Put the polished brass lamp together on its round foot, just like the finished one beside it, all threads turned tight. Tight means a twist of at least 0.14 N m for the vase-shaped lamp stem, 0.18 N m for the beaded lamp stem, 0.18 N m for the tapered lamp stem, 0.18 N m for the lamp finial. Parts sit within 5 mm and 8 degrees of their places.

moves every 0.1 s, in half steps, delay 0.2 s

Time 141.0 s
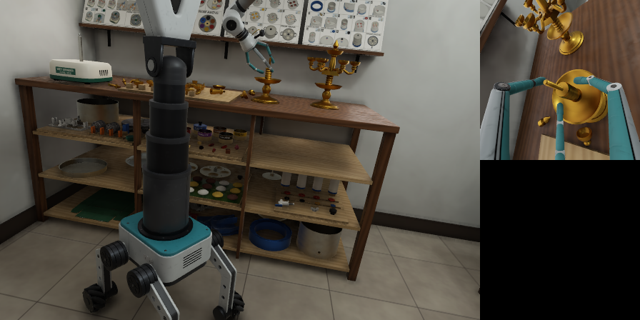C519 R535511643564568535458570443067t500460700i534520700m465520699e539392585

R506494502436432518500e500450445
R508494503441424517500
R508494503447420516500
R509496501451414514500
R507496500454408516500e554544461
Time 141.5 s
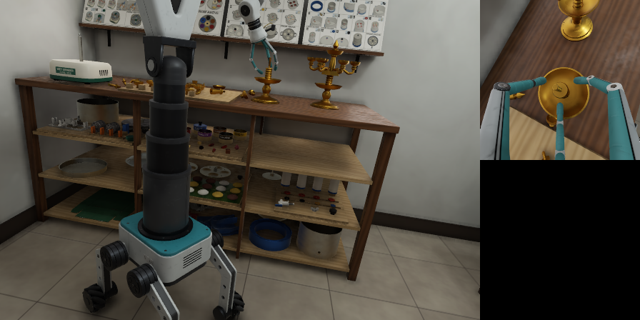C519 R535512642537590521494525403067t500460700i534520700m465520699e540381572

R506498502457402515500
R507498500460396517500
R507500500465390518500
R506500499470388521500
R506500499475390520500e545582489
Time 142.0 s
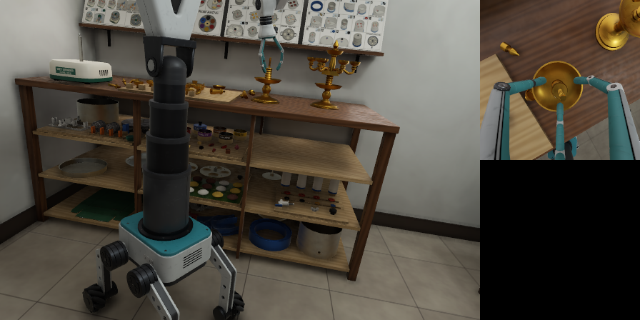C519 R536512642517598510554499416067t500460700i534520700m465520699e551391564

R503500499484412518500
R500498500491448511500
hold
hold
hold
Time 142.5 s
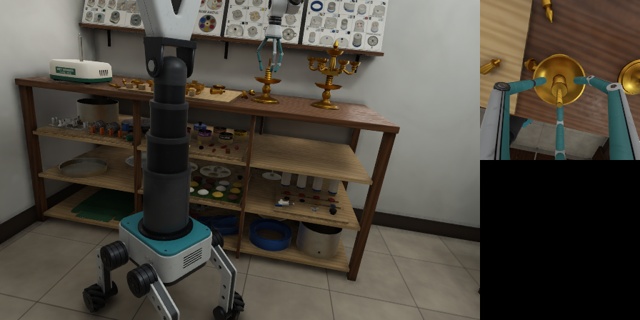C519 R536513641500600500594500466067t500460700i534520700m465520699e557402561

hold
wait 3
R497498498
R496498500
hold
hold
